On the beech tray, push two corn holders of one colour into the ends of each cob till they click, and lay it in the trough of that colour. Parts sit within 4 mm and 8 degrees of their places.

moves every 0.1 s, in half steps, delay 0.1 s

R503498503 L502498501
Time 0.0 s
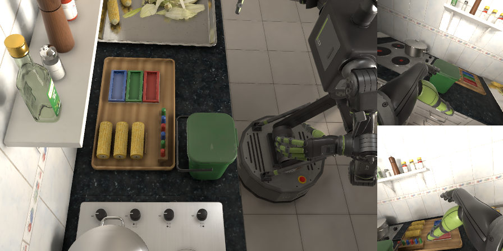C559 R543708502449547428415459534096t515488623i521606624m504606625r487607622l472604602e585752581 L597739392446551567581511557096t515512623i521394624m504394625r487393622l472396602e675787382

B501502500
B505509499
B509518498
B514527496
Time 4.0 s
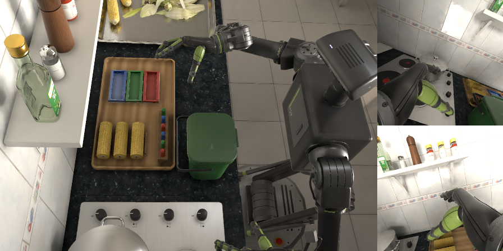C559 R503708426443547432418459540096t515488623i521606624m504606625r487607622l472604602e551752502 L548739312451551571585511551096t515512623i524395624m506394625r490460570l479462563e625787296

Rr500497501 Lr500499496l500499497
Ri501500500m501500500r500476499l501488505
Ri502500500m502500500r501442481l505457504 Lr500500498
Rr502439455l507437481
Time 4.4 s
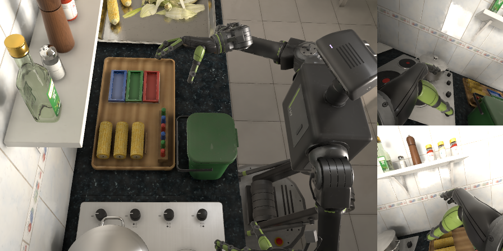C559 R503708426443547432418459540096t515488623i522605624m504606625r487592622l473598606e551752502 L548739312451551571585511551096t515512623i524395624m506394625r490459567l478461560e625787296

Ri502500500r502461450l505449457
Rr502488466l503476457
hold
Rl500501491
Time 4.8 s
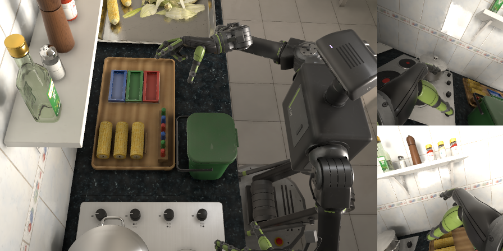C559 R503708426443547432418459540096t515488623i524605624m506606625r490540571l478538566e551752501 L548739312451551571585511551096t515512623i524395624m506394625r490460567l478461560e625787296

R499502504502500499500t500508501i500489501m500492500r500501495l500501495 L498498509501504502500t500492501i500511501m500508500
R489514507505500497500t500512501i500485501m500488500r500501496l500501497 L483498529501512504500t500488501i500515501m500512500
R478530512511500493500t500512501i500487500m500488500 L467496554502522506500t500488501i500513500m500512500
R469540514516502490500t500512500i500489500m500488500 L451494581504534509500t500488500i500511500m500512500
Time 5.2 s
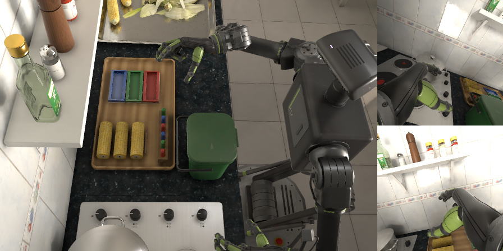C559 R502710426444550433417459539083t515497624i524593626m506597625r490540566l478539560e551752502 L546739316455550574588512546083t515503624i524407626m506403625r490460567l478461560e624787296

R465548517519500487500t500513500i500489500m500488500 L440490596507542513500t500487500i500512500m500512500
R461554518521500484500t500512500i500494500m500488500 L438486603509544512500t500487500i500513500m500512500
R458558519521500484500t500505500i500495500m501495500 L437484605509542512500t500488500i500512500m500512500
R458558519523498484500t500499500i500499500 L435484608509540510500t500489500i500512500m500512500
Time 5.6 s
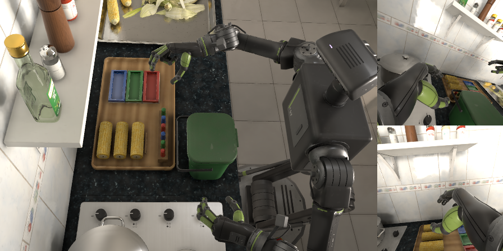C559 R493722430450564442413463533056t515511624i524582625m506583625r490540566l478539560e553753504 L533737336476543587597517518054t515488624i524421625m506417625r490460567l478461560e615784294

R458560521523496484500t500506500i500495500m500497500r500500499l500500499 L433488608508538506500t500490500i500505500m500512500e407472501
R458560521523496484500t500501500i500499500m500499500l501500500 L430498605502536501500t500491500i500505500m500507500e394474515
R456562522522494482500t500511499i499494499m500494499r500500498l501500499 L428510604495532497500t500498500i500503500m500505500e386480532
R456562522522492482500t500499500i500501500m500499500r500500501l500500501 L430520603486526495500t500497500m500503500e388482546
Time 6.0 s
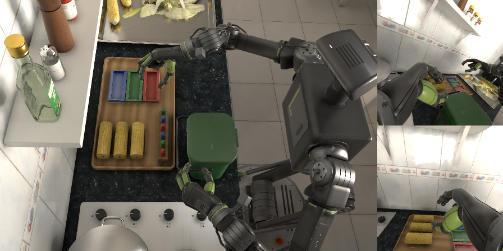C559 R485734433459577451409468526051t515514624i524579625m506581625r490540566l479539559e553753505 L521736355498539592598520494033t515478624i524429625m506429625r490460567l478461560e596778294

R458562521522492482500t500499500r500500501 L432530603482522496500m500502500r500500499
R459560519520490482500 L436538602477520498500t501491498i499504499m500504498r500500498l501500499
R458562519520488480500 L442546602473518499500t500499500i500501500m500501500r500500499l501500500
R456562520520488480500 L450552602469516500500t500493498i500504499m500504499r500500499l500500499
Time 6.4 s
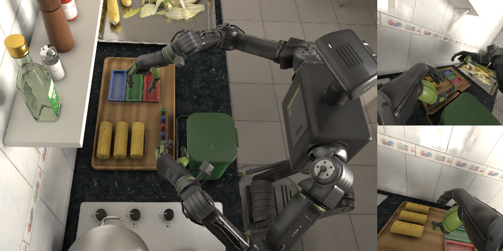C559 R475751438476590464403480513051t515514624i524580625m506580625r490540566l478539560e552753504 L504744379518552584595513472023t515472624i523434625m506434624r490460565l479461559e573774305

R458560519518488481500 L460560601464516503500t499502501i500498500m500499501r500500501l500500501
R463554516514488482500 L474570598461518508500
R468546512512490484500 L484574591461520510500
R474536511511492487500 L495568576463518510500
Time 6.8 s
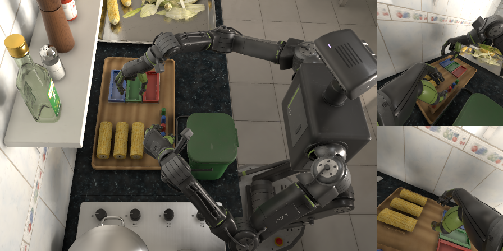C559 R466764443493596474400493502051t515514624i524580625m506580625r490540566l478539560e549751499 L496760399526572564590506457025t515473624i523433625m506433625r490460566l479461560e559770319

R480530509507492488500 L505554559469516508500
R483524506506494490500 L509540541477512508500
R489516505504496493500 L507526525485508506500
R496506501 L505512511
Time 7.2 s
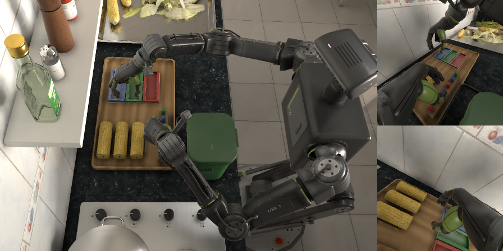C559 R461771445503598479400502496051t515514624i524580625m506580625r490540566l478539560e547750493 L496771410528585545584501446026t515474624i523432625m506433625r490460566l479461560e553768329

hold
hold
hold
hold
hold
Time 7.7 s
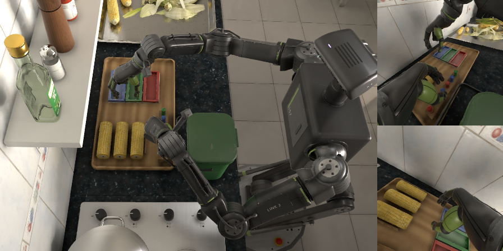C559 R461771445504598479400503496051t515514624i524580625m506580625r490540566l478539560e546749492 L497772410528586543584500446026t515474624i523432625m506433625r490460566l479461560e552767330

R504496501
L503496497
R504496499
hold
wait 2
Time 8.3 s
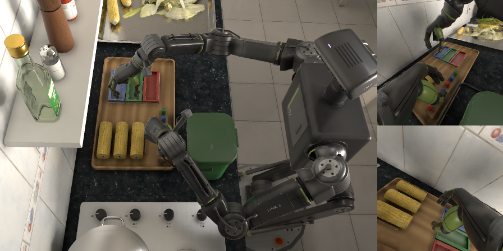C559 R461771445504598479400503496051t515514624i524580625m506580625r490540566l478539560e546749492 L497772410528586544584500446026t515474624i523432625m506433625r490460566l479461560e552767330

L502498501e497486490
Le495466474
Le493450467
L504498499e494448469
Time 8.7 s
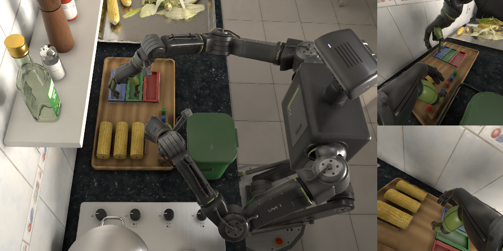C559 R461771445504598479400503496051t515514624i524580625m506580625r490540566l478539560e546749492 L497772410528586543584500446026t515474624i523432625m506433625r490460566l479461560e552764327

L504498499500500500500e495446472
Le496446476
Re498492501 L502498499e499448480
Le498446484
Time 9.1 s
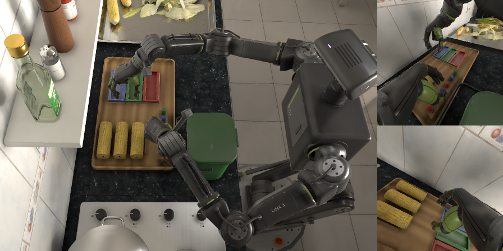C559 R461771445504598479400503496051t515514624i524580625m506580625r490540566l478539560e546749492 L497772410528586543584500446026t515474624i523432625m506433625r490460566l479461560e551752321

Le496446491
L503498497e499448490
L503500497498500501500e499462496
Le497478503
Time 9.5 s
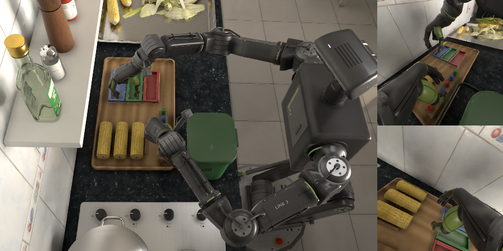C559 R461771445504598479400503496051t515514624i524580625m506580625r490540566l478539560e546748493 L497772410528586544584500446026t515474624i523432625m506433625r490460566l479461560e551741317

L502498501
hold
hold
L496524509
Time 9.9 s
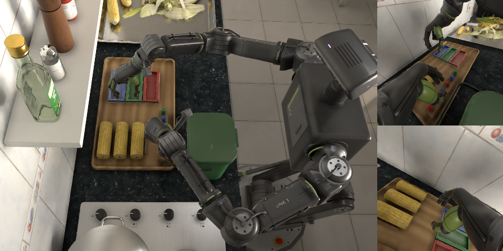C559 R461771445504598479400503496051t515514624i524580625m506580625r490540566l478539560e546748493 L497772410528586543584500446026t515474624i523432625m506433625r490460566l479461560e551738317

L490550517
L494562516502500499500
L498554509t500494500i500504500m500505500
L501542502
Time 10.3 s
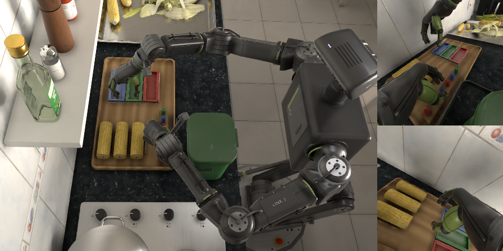C559 R461771445504598479400503496051t515514624i524580625m506580625r490540566l478539560e546748493 L495783413528586543584500446026t515473624i523432625m506433625r490460566l479461560e550743320

L502528499m500505500
L504514501t500495500i500504500m500505500
R504498499 Lt500495500m500505500
R507502488 Lt500498500i500504500m500502500
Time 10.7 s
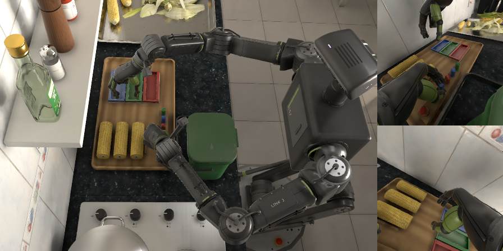C559 R461771445504598479400503496051t515514624i524580625m506580625r490540566l478539560e546748493 L495788413528585544584500446015t515468625i523437625m506439625r490460566l479461560e550747320

R510506477 L502498499t500501499i500504500m500500499
R512510468 Li500504500
R512510466 Li500504500
R515510461 Li500504500
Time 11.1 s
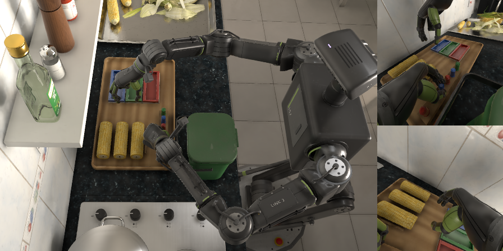C559 R463773441504598479400503496051t515514624i524580625m506580625r490540566l478539560e546750491 L495788413528586543584500446013t515468624i523441625m506439625r490460566l479461560e550747320

R516512459 L502494499i500505500
R517514456 L502478499t501496499i500501499m500501499
R517514456500502500500 L502458499t501489497i499503498m500504498r500500497l500500498
R517512454 L503440495502498499500t502487496i499503498m500505498l501500497e497466497
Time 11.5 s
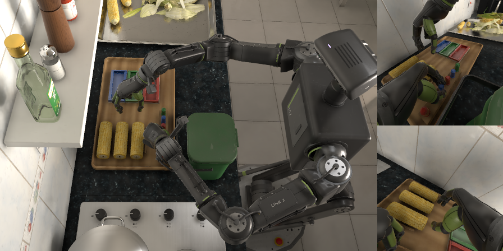C559 R466776431504598479400503496051t515514624i524580625m506580625r490540566l478539560e546752488 L495785413528586544584500446011t515468624i524445625m506440624r490460566l479461560e550746320

R517512456 L501430487503498497500r500500497e498464494
R518512458 L497426466507498494500t501488496i499506498m500506498r500500497l501500497
R515514461 L493432440508498492500t501486496i498508497m500508497r500500497
R513510463 L489452418510498491500t501485495r500500497l500500498
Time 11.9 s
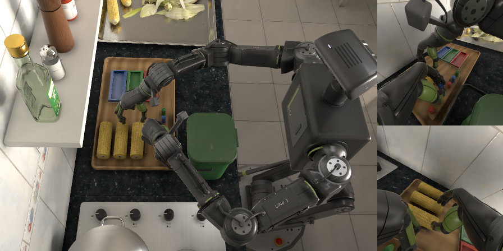C559 R469780422504598479400503497051t515514624i524580625m506580625r490540566l478539560e545754484 L494771408530583547585500447008t515465623i524444625m506440625r490460562l479461556e551740317

R512510466 L488476406510498491500t501486496r500500497l500500498
R511508472 L488498406508498492500t501484494i499508497m499509496l500500498
R510506477 L490506416508498492500t501486495i499507497m499508496r500499497l500499498
R510504481 L492508430506498492500l500499498e517508479
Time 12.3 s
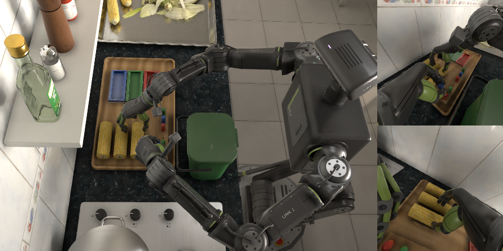C559 R471782414504598479400503497051t515514624i524580625m506580625r490540566l478539560e544756480 L492767388534578553586498448007t515465623i523444625m506440625r491460559l479461554e557741309

R508504483 L494506444505498495500m500508497
R506502490 L496502468r499499499l500499499
Ll500499499
hold
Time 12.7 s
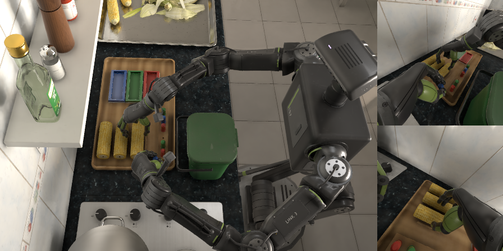C559 R472783411504598479400503497051t515514624i524580625m506580625r490540566l478539560e544756477 L490768378535575556586497449007t515465623i523445624m506440625r490459557l479459552e560743305

Lr500499499l500499499
hold
hold
L503496503t500487496m500508496r500498499
R503498503 L503496505
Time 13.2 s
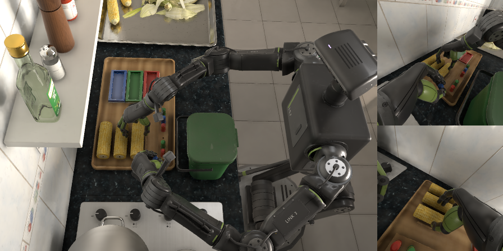C559 R472783411504598479400503497051t515514624i524580625m506580625r490540566l478539560e544757477 L490768378536575556586497449007t515465623i523445624m506440625r490458556l478458551e560743305

hold
hold
hold
R508522506
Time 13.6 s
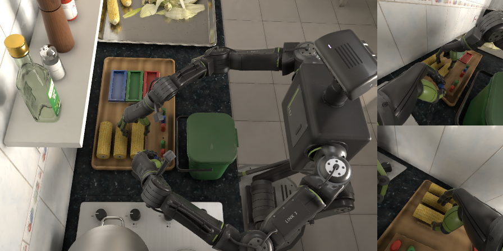C559 R472783411504598479400503497051t515514624i524580625m506580625r490540566l478539560e544757477 L490768379536575556586497449008t515465624i523445624m506440624r490457555l478458551e560743305

R511544510e507520511
R515550509499498498500
R516538504
R517530502500500500500
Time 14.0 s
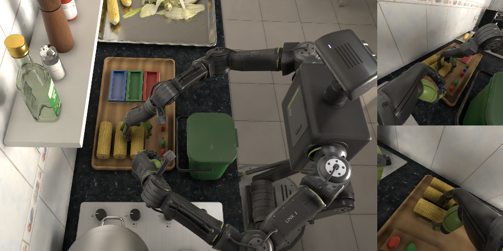C559 R474792412505598479400504496051t515514624i524580625m506580625r490540566l478539560e546760480 L490768379536575556586497449008t515465624i523445624m506440624r490457555l478458551e560743305

R515522502t500505500i500495500m500495500 Li499505498
R515522502i500499500m500499500
R511518501t500505500i500501500m500501500 L502498501
Rt500504500i500502500
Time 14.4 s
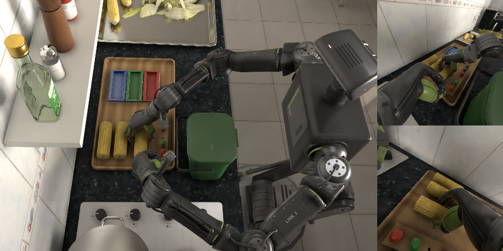C559 R476796413504598479400503497046t515517624i524578625m506578625r490540566l478539560e548764481 L490768379536575556586497449008t515465624i523445624m506440624r490457555l478458551e560743305

Rt500504500
R502496501
Rt500504500
hold
Rt500503500
Rt500503499i500497499m500497499r500500499l501500499
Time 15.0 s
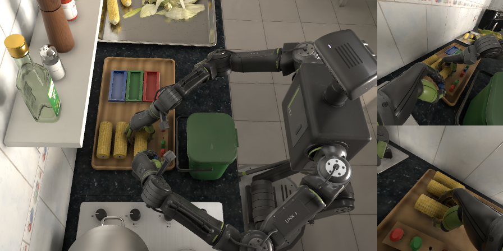C559 R477798412505598479400504497043t515523625i524580625m506581625r490540566l478539560e548765481 L490768379536575556586497449008t515465624i523445624m506440624r490457555l478458551e560743305

R502494501t501513497i499492499m500492499r500500497l501500498
R502476501t502522493i499487498m500488497l501500497
R502454501501498502500t502524493i499487499r500500497
R504444501509486502500t502524492i499487498m499488497r500500497l501500497
R507444502518474504500t502524493i499486498r500500497
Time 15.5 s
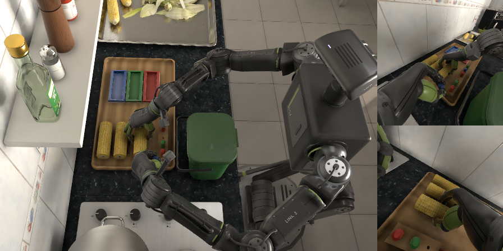C559 R477792412504598481400503495039t515525624i524579625m507579625r490540563l479539557e547763481 L490768379536575556586497449008t515465624i523445624m506440624r490457555l478458551e560743305

R509450502522470505500r500500497l500500498
R511458503522468505500r500500497l500500498
R511466503521468503500
R512468505522468505500r500501497l500501498
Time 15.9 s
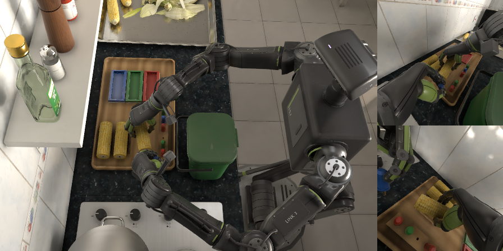C559 R478783413504600497404503473039t515525624i524578625m506579625r491540560l479539554e545755481 L490768379536575556586497449008t515465624i523445624m506440624r490457555l478458551e560743305

R512472505522468505500 Lm499509495
R512474505522470505500 L503496503502500499500
R513474503522470505500r499501499l500501499 L495486505507498494500
R513476503522468505500e495472497 L486476508510496491500
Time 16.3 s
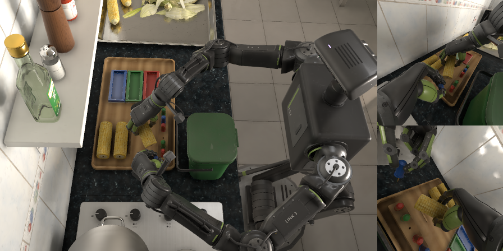C559 R480777414499599514412506452039t515525624i524578625m506579625r491541557l479540552e543750480 L490768379536574557586497449007t515465624i523445624m506441624r490457555l478458551e560743305

R511478503522468505500e495470497 L480470509512496489500
R512480505521468503500r500501499l500501499 L478468510512496489500
R514480505521468503500 L478468510513496488500
R511480503522470505500 L477468508515496486500
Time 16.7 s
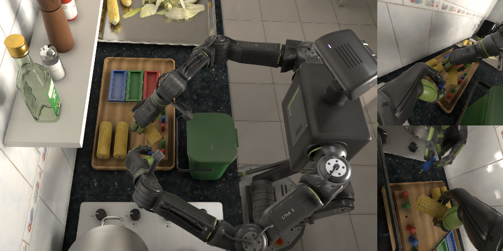C559 R481774415492596527424512436039t515525624i524578625m506579625r490542557l478541552e542744480 L486762380540566563587495451007t515465624i523445624m506441624r490457555l478458551e556743309

R513480503522470505500 L477466508515496486500
R513482503522468505500 L477464508515494488500
R512482505522468505500 L477466508513494488500
R512484505522470505500 L477466508513496486500
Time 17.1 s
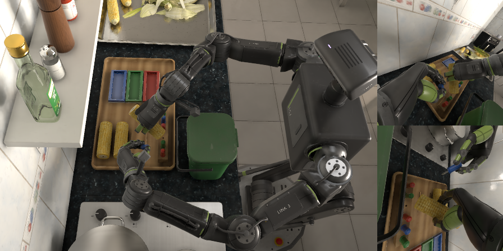C559 R483770416479589541443523421039t515525624i524578625m506579625r490542556l478542551e542740479 L480754382543553573588491454007t515465624i523445624m506441624r490457555l478458551e552742315

R512484505522470505500 L477466508515496486500
R511484503521468503500 L478466510515494488500
R511484503521468503500 L478466510515494488500
R513484503522468505500 L478466510513496486500
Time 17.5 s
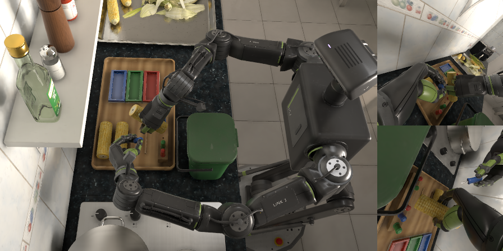C559 R484767417466581548462535415039t515525624i524578625m506579625r490542556l478542551e542737479 L474747384546540580589487456007t515465624i523445624m506441624r490457555l478458551e548740323

R512486505522470505500 L478466512513496486500
R512486507522470505500 L482468517515496488500
R512486505522468505500 L489476520513494488500t499486495i499504499m500508497
R512488505522468505500 L493480522513494488500
